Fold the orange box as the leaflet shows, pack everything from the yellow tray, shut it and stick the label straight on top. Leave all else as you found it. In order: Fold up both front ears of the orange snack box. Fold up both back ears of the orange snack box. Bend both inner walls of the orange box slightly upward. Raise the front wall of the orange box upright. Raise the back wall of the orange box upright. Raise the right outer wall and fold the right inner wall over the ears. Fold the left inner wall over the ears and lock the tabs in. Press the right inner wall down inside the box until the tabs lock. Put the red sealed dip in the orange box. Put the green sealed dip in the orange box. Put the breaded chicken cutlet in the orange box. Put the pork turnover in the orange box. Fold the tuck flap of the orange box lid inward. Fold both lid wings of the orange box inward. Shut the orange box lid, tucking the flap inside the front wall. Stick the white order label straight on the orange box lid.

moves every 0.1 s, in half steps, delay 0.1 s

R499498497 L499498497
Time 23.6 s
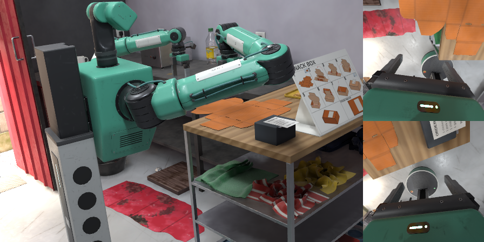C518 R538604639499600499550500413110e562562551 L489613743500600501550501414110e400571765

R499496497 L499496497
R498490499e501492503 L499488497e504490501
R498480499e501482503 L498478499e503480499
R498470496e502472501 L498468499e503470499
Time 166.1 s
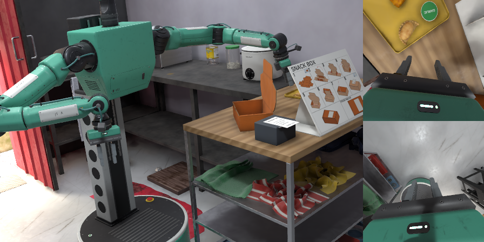C518 R421648595503599489407498464034e327597589 L626633759525597500501500400063e541572823

L602512499e541534424
L599510499499500497500
L590508498
L579508497
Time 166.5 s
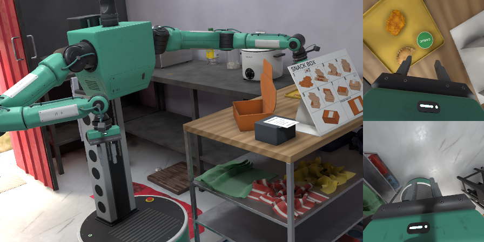C518 R421648595502599489407498464034e327597589 L647636760525597499500499400063e551579808

L559506498
L539502500502500497500
L518498498
hold
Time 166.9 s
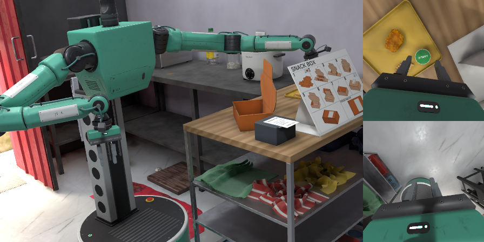C518 R421649595502599489407498464034e327597589 L659637760526597500500500400063e557581793

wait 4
L497496501
hold
hold
L498496499
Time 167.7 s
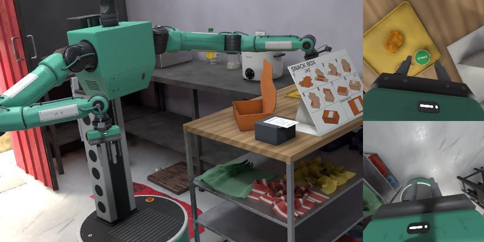C518 R421648595502599489407498464034e327597589 L659637760526596500500500400063e557581792

hold
hold
L499520502500500500505
L502544501
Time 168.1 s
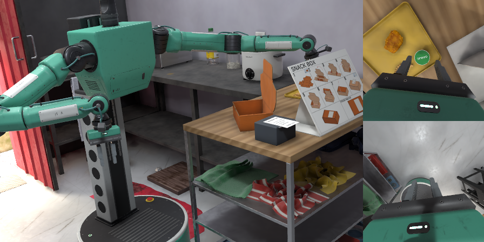C518 R421648595503599489407498464034e327597589 L659638760526596500500500400064e557581791

L502554501
L500548500
L499540502
L497534501
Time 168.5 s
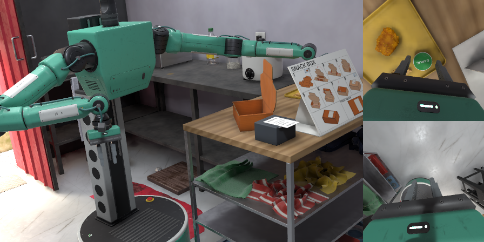C518 R421649595502599489407498464034e327597589 L660649760526597500500500400068e557585788

L498518499
hold
hold
hold
hold
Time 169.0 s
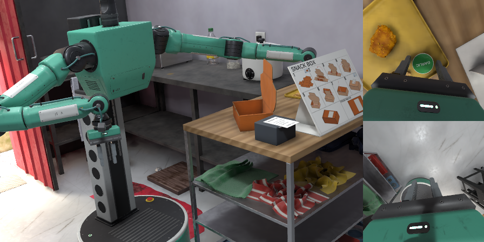C518 R421648595503599489407498464034e327597589 L660653760526597500500500400068e557588787

L497498501500500500497
hold
L497498501500500500497
hold
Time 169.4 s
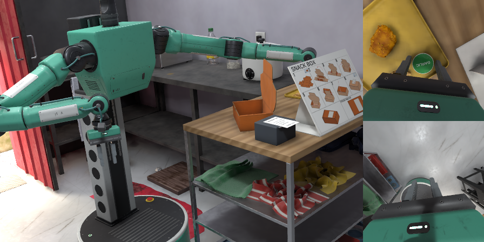C518 R421648595502599489407498464034e327597589 L660653760526597500500500400062e557588787

L497496501500500500497
hold
L497496501498500499497
hold
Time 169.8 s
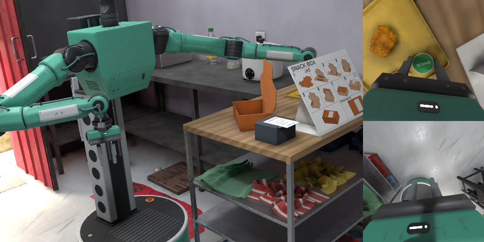C518 R421648595503599489407498464034e327597589 L660653760526597500500500400056e557588787

L497498501500500500497
hold
L497498501500500500497
hold
hold
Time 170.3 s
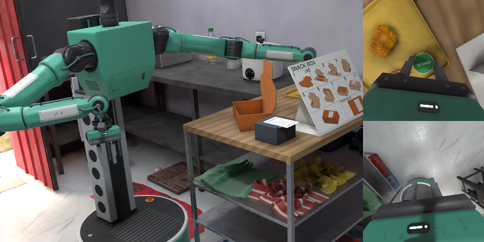C518 R421649595503599489407498464034e327597589 L660653760526597500500500400053e557588787

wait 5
L497474501
L493448500
L473430501
L448430499500502500500e480470573
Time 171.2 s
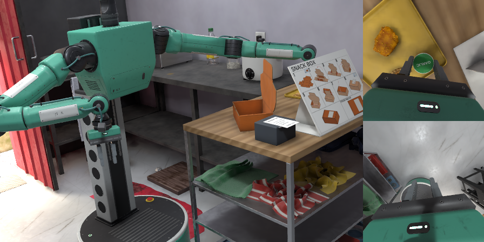C518 R421649595502599489407498464034e327597589 L660648760526597500500500400053e557586789

L422446501e471470589
L402468499500502500500e466474590
L393482498499504502500
L391484497
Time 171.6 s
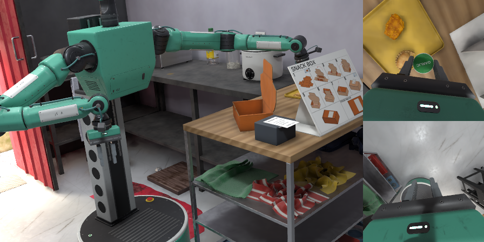C518 R421648595502599489407498464034e327597589 L645637760527596500499500400053e551579808

L393484498499502502500
L393484498
L391484497499504502500
L391484497
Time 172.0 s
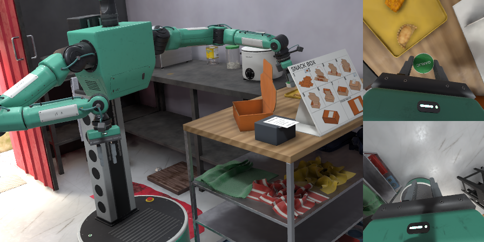C518 R421648595502599489407498464034e327597589 L622633759527596499497500400053e541572824

L392484492501502503500
L394486486501502503500
L397488477499504502500
L397488470499504502500
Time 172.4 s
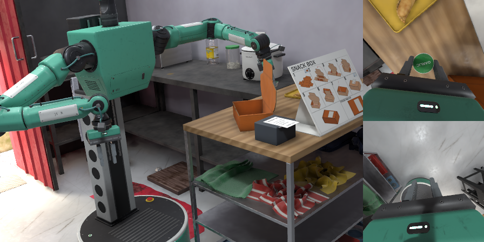C518 R421649595502599489407498464034e327597589 L597630756527596499495500400053e532563834

L401490460
L408492448501504503500
L423494432
L440494417500504500500
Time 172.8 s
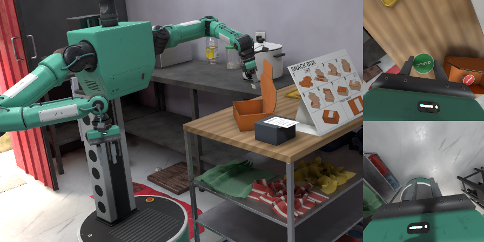C518 R421648595503599489407498464034e327597589 L579628748527596498493500400053e532562834

L464496406
L483498400500502500500e563558413
L501502397499502502500e560556403
L511500397e554554399
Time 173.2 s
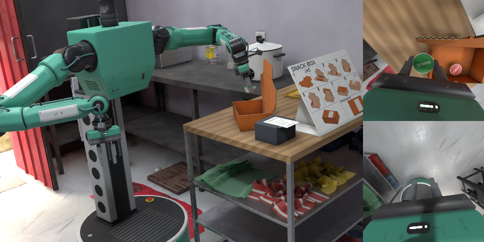C518 R421649595502599489407498464034e328597589 L571628728526596498491500400053e543574821

L514502401500502500500e546550396
L513502405e537540402
L510512427
L505520453
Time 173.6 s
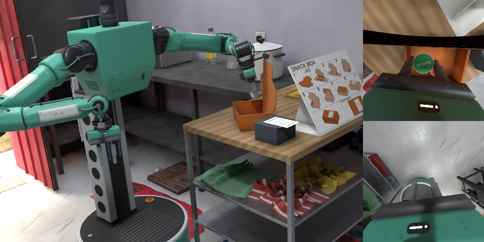C518 R421648595503599489407498464034e327597589 L575629706526597498490500401053e554585799

L502514479
hold
hold
L499498502
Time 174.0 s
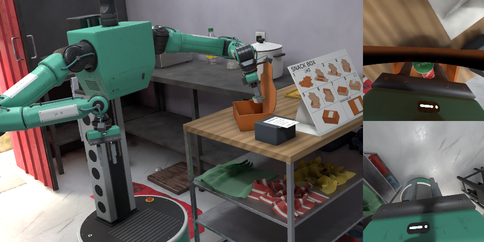C518 R421649595503599489407498464034e327597589 L575632699526597498490500401053e555588793

hold
L502500501
hold
hold
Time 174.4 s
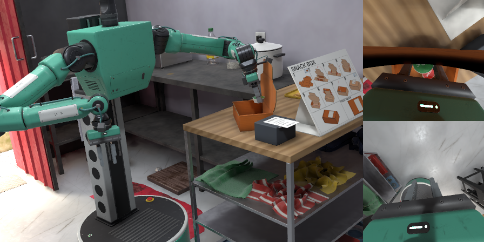C518 R421649595503599489407498464034e327597589 L576632699526597497490500401053e555588793

hold
L495518504
L492540504
L492552504
L496552502
